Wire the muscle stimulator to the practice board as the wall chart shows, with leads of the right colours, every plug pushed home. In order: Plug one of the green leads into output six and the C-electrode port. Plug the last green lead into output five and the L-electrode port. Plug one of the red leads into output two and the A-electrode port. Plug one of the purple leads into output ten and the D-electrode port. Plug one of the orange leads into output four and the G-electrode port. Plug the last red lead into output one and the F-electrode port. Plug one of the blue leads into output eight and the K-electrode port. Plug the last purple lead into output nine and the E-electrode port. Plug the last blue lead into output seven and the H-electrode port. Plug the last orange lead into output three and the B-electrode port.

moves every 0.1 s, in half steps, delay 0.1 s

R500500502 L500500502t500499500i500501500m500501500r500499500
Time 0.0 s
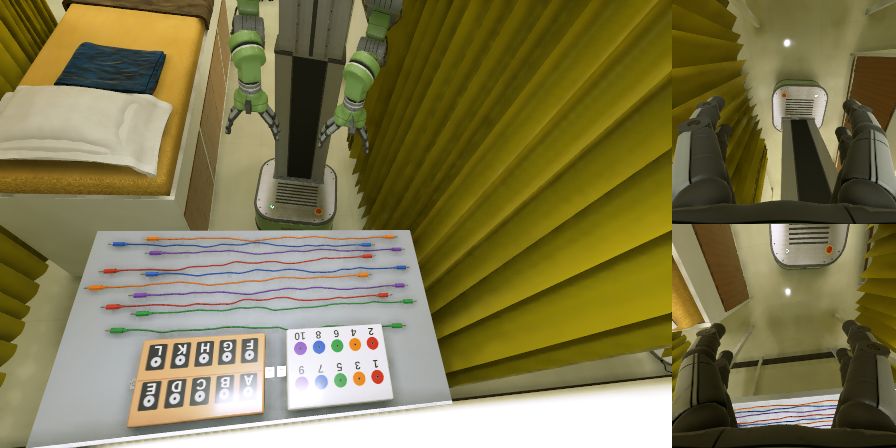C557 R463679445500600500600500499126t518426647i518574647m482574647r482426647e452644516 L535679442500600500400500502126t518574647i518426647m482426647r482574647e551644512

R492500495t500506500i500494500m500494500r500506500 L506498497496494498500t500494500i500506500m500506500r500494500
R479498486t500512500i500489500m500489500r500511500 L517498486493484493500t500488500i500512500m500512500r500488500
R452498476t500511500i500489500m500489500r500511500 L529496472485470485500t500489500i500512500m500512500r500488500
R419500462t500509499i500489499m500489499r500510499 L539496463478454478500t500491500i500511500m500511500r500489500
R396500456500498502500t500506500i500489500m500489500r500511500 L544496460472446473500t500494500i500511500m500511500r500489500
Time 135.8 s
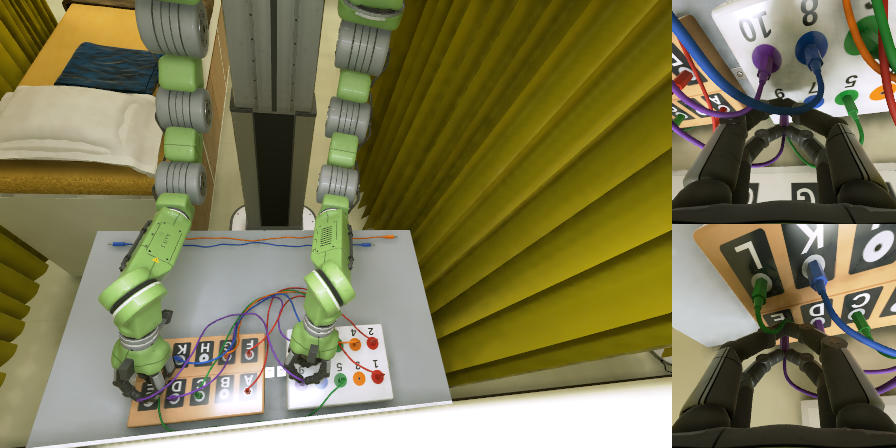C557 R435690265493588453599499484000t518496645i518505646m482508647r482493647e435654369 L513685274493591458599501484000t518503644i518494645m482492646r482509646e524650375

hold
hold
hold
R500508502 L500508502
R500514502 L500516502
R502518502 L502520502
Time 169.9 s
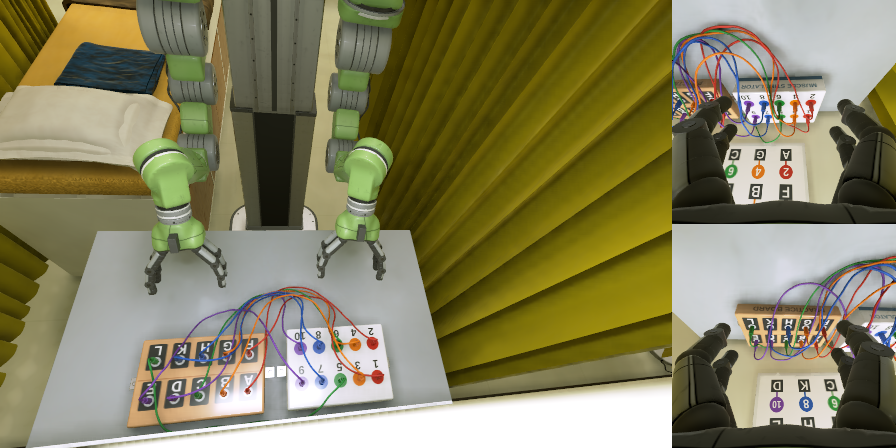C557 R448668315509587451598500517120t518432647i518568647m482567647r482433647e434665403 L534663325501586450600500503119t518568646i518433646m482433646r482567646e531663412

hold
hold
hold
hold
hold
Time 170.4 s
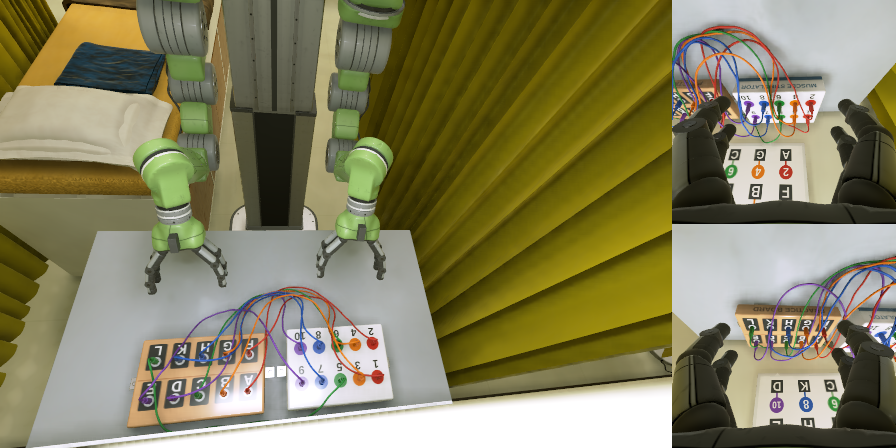C557 R448668315509587451598500517120t518432647i518568647m482568647r482432647e434665403 L534663325502586450600500503121t518569646i518432647m482432646r482568647e531662412

hold
hold
hold
hold
hold
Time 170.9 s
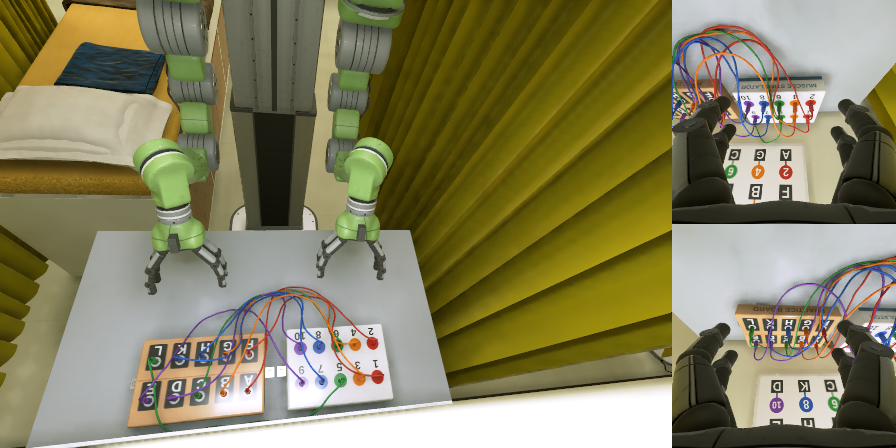C557 R448668315509587451598500517120t518432647i518568647m482568647r482432647e434665403 L534663325502586450600500503121t518569646i518432647m482432646r482568647e531662412

done
